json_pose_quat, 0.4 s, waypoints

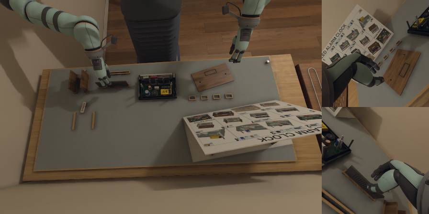R 512 -194 89, 0 0 -100, 100 0 0, 19, tips 13 23 104, 18 55 105, 4 55 105. L 466 322 135, 0 0 -100, -100 8 0, 21, tips 13 -23 105, 18 -56 106, 3 -56 105. Base. Camera 813 46 682, -27 -3 -96, 5 100 -5
{"right": {"position": [0.512, -0.194, 0.089], "rotation": [0.000, -0.707, -0.707, -0.001], "gripper": 0.019, "thumb": [0.013, 0.023, 0.104], "index": [0.018, 0.055, 0.105], "middle": [0.004, 0.055, 0.105]}, "left": {"position": [0.466, 0.322, 0.135], "rotation": [0.001, 0.677, -0.736, 0.001], "gripper": 0.021, "thumb": [0.013, -0.023, 0.105], "index": [0.018, -0.056, 0.106], "middle": [0.003, -0.056, 0.105]}, "base": [0.000, 0.000, 0.000]}

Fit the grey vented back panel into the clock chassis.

{"right": {"position": [0.512, -0.195, 0.067], "rotation": [0.004, -0.708, -0.707, 0.000], "thumb": [0.013, 0.024, 0.104]}, "left": {"gripper": 0.020, "index": [0.018, -0.057, 0.106]}}
